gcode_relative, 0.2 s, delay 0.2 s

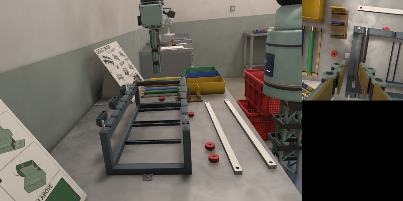R 694 320 183, 0 0 -100, 0 100 0, 32. Base. Camera 599 1302 372, 13 -94 -32, -99 -10 -9

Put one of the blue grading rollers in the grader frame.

G91 G1 X0.3 Y-46.1 Z-8.1
